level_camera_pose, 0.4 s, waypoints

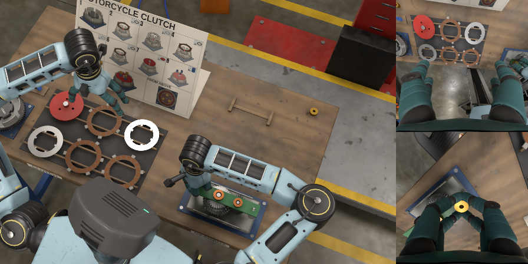R 9 1373 514, 0 100 0, -51 0 86, 0, tips 19 -5 131, 19 6 131, -19 6 130, -19 -6 130. L -242 1158 665, 0 100 0, 96 0 -29, 112, tips 19 66 131, 19 -66 131, -19 -66 131, -19 66 131. Base. Camera 1466, 1 90 44, 100 -1 0
R502843379500600500449500586000t500500500i500500500m500500500r500500500 L439790416500600500596500471112t500500500i500500500m500500500r500500500 B500500500

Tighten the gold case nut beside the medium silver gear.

R502843379500600501548499588000t500508497i500486493m500491495r500510495
